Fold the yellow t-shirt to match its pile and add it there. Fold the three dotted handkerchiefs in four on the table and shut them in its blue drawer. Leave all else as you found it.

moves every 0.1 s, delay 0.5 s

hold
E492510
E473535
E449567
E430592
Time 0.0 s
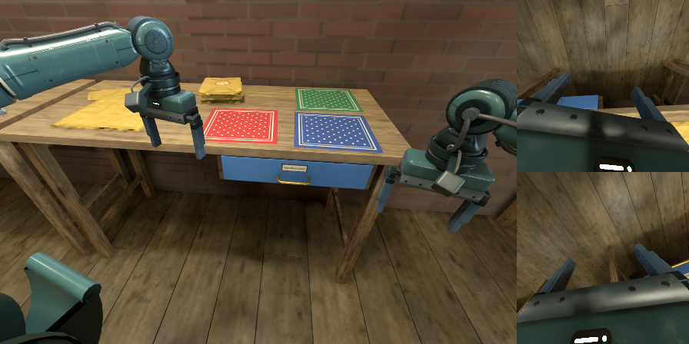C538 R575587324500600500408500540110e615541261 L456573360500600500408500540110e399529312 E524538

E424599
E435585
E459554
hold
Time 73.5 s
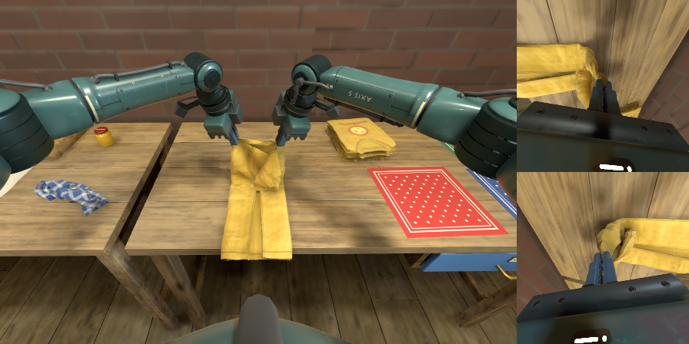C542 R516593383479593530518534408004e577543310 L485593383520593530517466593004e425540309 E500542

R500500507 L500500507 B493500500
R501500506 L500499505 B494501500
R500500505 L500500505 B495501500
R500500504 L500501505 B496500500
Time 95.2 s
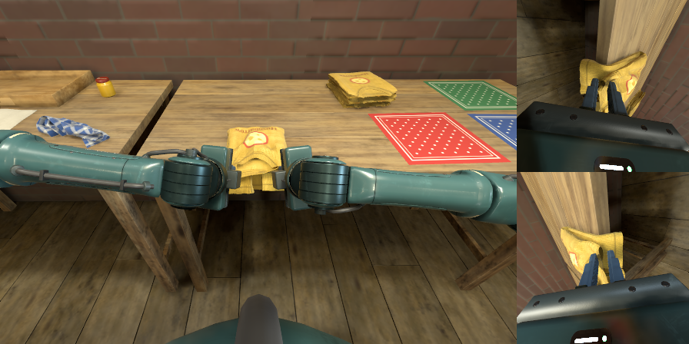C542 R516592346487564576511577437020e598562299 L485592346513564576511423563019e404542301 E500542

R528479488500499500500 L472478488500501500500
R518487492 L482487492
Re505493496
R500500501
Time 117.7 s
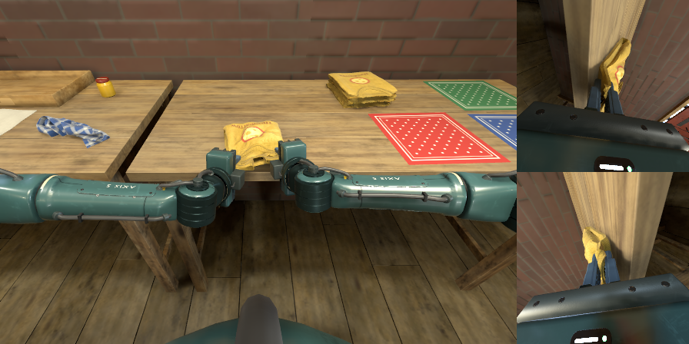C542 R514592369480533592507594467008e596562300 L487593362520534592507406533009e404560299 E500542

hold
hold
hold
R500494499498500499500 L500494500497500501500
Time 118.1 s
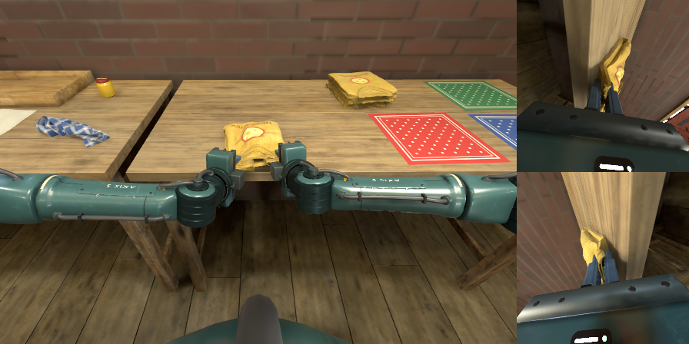C542 R514593369480534592507594467008e597562300 L487593362520534592507406533009e404560299 E500542

R500489498495500499500 L499488500495500501500
R500486497494500499500 L499486501495500501500
R500486497495500499500e502483503 L499487501495500502500
R501487498495500499500 L500486501495500501500
R501487497494500498500 L500487501494500501500
R501486497494500499500 L499487501494500502500
R500486497494500499500 L499486501495500501500
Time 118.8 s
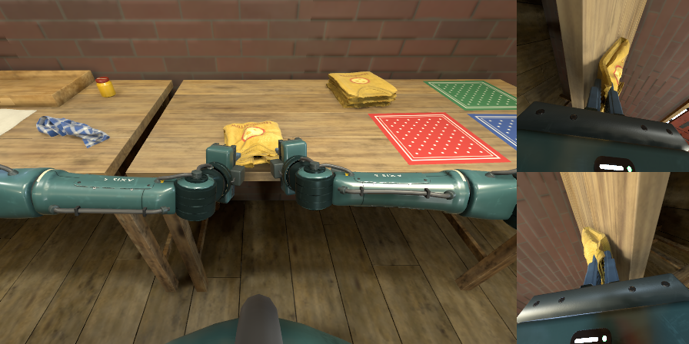C542 R514589368481540590508592461008e597559301 L487590363519539590508408538009e404556299 E500542

R501487498495500499500 L499487500495500501500
R500488498495500499500 L499488501495500501500
R501492498 L500492501497500501500
hold
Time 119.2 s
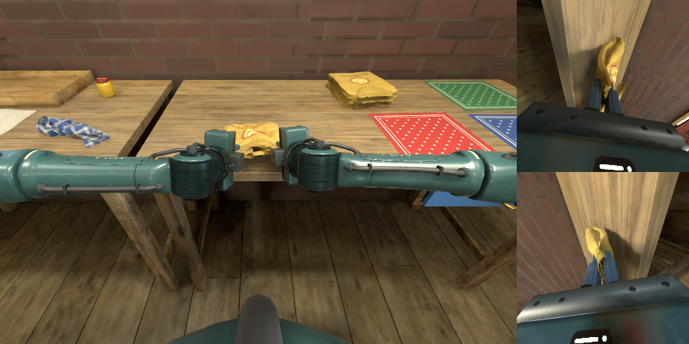C542 R514584367481546587510589455008e597552301 L487584363518546587510411545009e404550300 E500542

R500500500
hold
hold
hold
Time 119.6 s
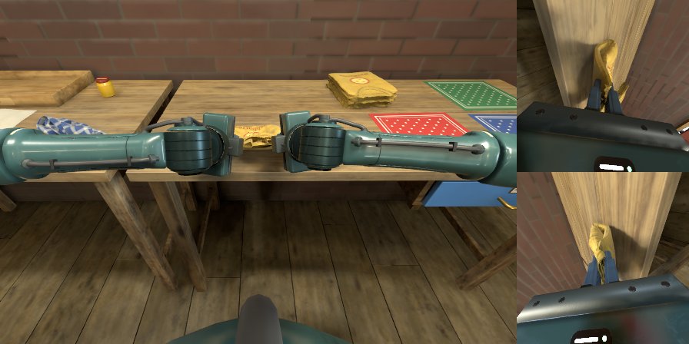C542 R514579366482553583511585449007e597548302 L487579363518553583511415551009e404545301 E500542

R500495504498500499500 L500495504498500500500
R500490508496500499500 L500490508497500501500
R500489510496500499500 L500488510497500501500
R500490509497500499500 L500489510497500501500
R500489509497500499500 L500489510496500501500
R500488509496500499500 L500489510496500501500e504489502
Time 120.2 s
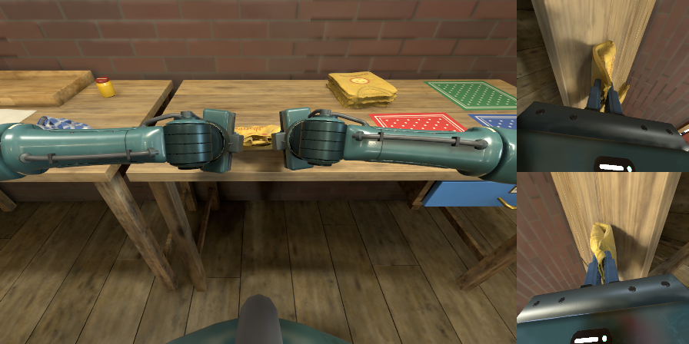C542 R514578366482554583511584448007e597547302 L487578364518554582511416553009e404545301 E500542

R500488509496500500500 L500489510497500500500e505489502
R500490508497500500500 L500490509497500500500
R500494505 L500493505
hold
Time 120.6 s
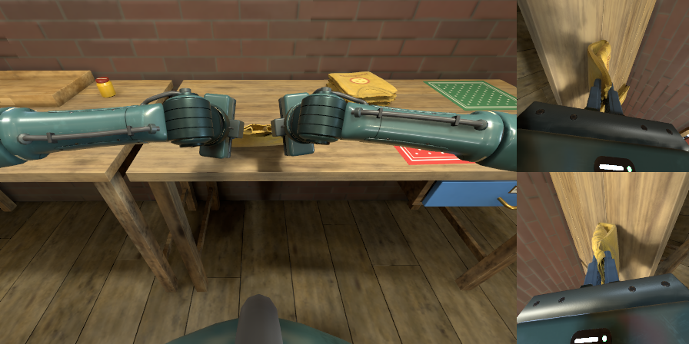C542 R514573370483557580512582444007e595543303 L487573368517558580512418556009e406541302 E500542

hold
R501500500
R501500500499500500500
hold
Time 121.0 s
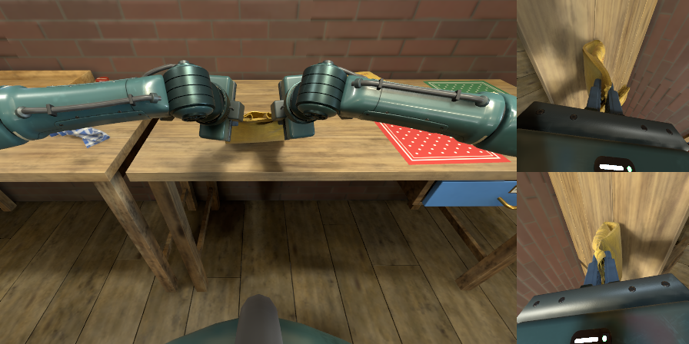C542 R514568374483561577513579440007e593540304 L487568372517562577513421560009e407537303 E500542

R500497500e499494500 L500497501e500496500
R500491500e499488500 L500491501e500490500
R500484500e499484500 L500484500e500485500
R500479500e499482500 L500480499e500482500
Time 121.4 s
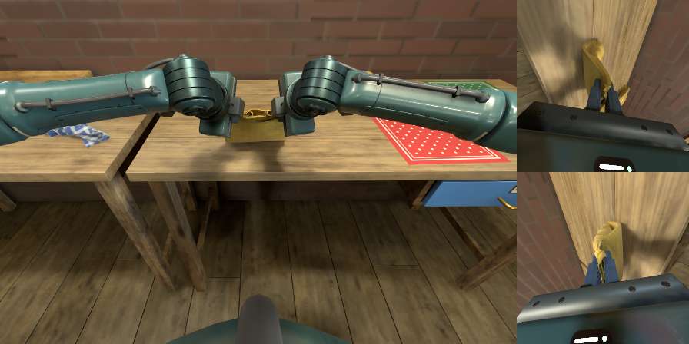C542 R514568374483562577512579440007e593540304 L487568372517562577513421560009e407537303 E500542

R500479500e500481500 L500480500e500482500
R500481500e500481500 L500481500e500482500
R500484500e500483500 L500484500e500483500
R500485499e500484500 L500485500e500484500
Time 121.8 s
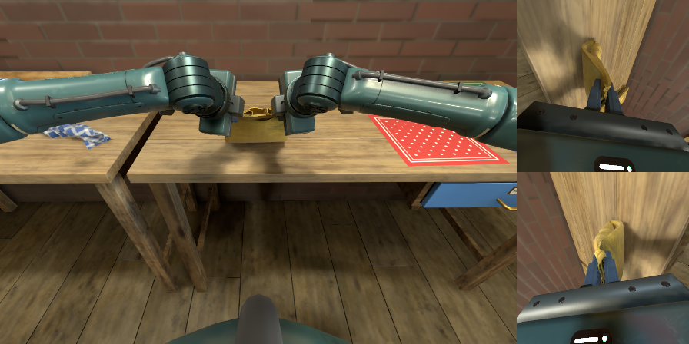C542 R514567374483561577513579440007e593539304 L487567372517561577513421560009e408536302 E500542

R500484499e500484500 L500484500e500484500
R501483500e500484500 L499483500e500484500
R500483500e500483500 L499483500e500483500
R500484500e500482500 L500483500e500482500
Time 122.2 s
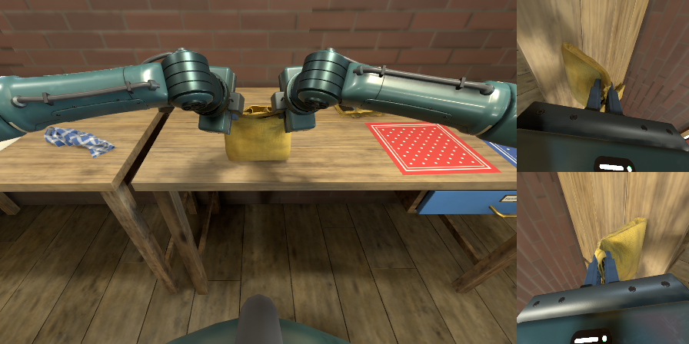C542 R514566374483562577512579440007e593539304 L487566372517562577513421560009e408537303 E500542

R500484500e500482500 L500483500e500482501
R500480500e500480500 L500481500e500481500
R500481500e500481500 L500482500e500481500
R500481500e500482500 L500481500e500481500
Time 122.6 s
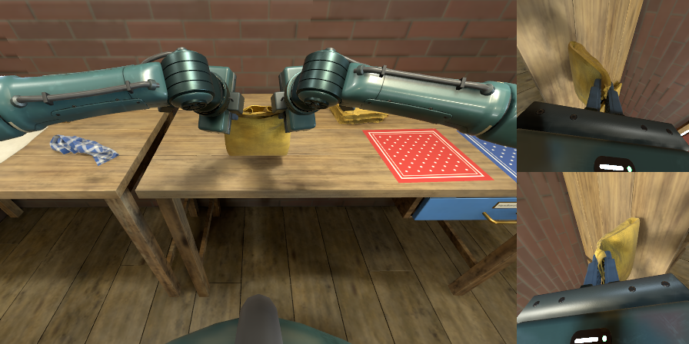C542 R514566374483562577512579440007e593540304 L487566372517562577513421560009e407537302 E500542

R500482500e500482500 L500482500e500482500
R500483500e500482500 L500483500e500483500
R500483500e500483500 L500484499e500483500
R500483500e500483500 L500484500e500483500
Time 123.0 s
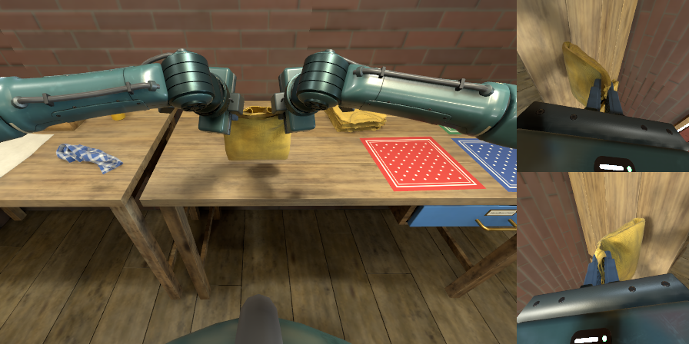C542 R514567374483562577513579440007e593539304 L487567372517562577513421560009e408536303 E500542

R500487499e500485500 L500486500e500484501
R500493500e500489500 L500492500e501490501
Le500496500
hold
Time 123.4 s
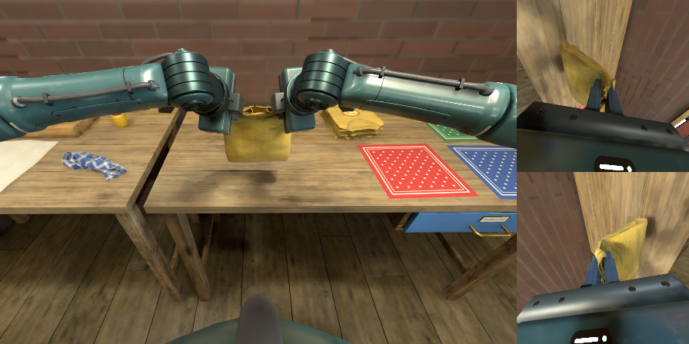C542 R514567374483562577513579440007e593539304 L487567372517562577513421560009e408536302 E500542

hold
hold
hold
hold
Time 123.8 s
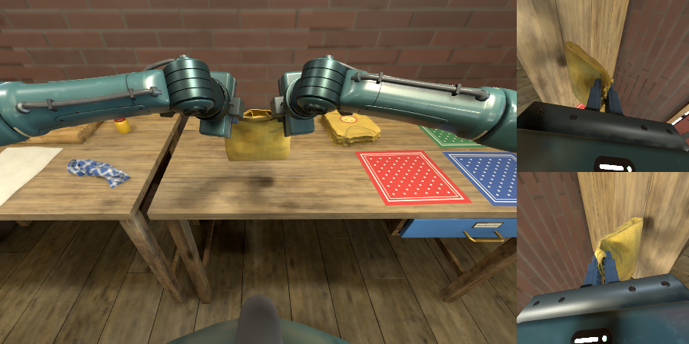C542 R514569374483562577513579440007e593540304 L487569372517562577513421560009e408537303 E500542

hold
hold
hold
hold
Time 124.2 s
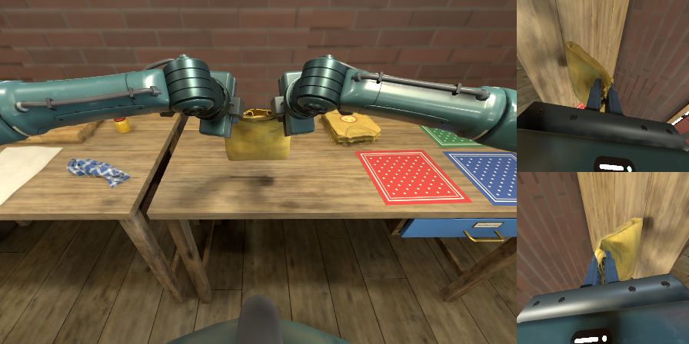C542 R514568374483562577513579440007e593540304 L487568372517562577513421560009e408537303 E500542

hold
hold
hold
hold
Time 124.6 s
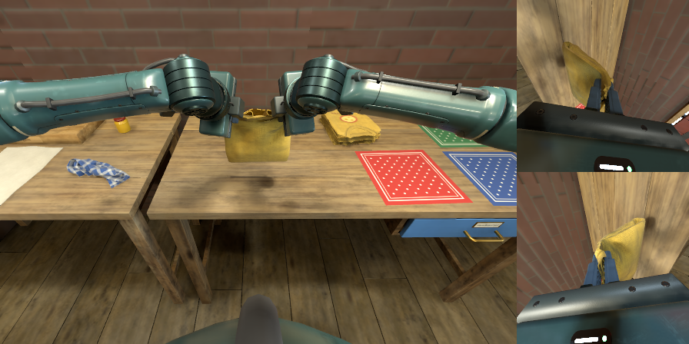C542 R514568374483562577513579440007e593540304 L487568372517562577513421560009e408537303 E500542

hold
hold
hold
hold
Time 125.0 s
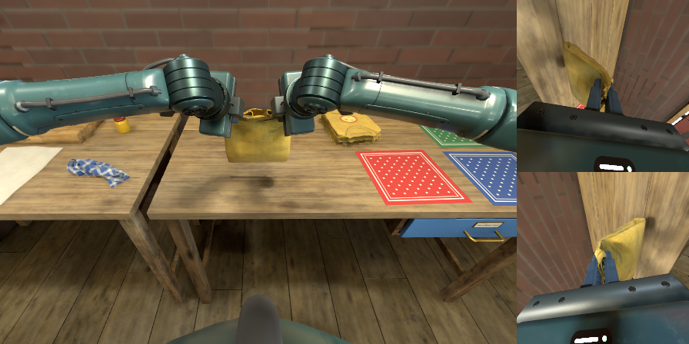C542 R514568374483562577513579440007e593540304 L487568372517562577513421560009e408537303 E500542

hold
hold
hold
B502497500
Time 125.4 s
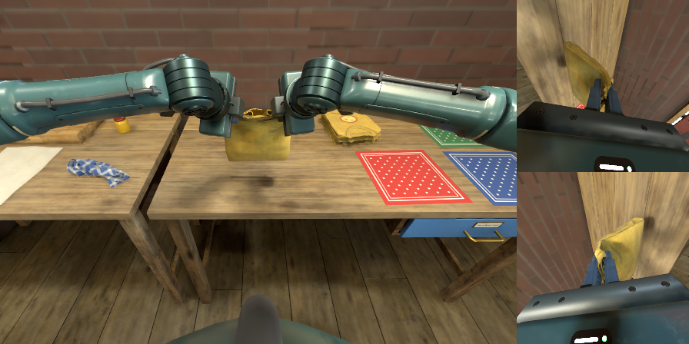C542 R514568374483562577513579440007e593540304 L487568372517562577513421560009e408537303 E500542

B504494501
B505491502
B507489502
B509487502
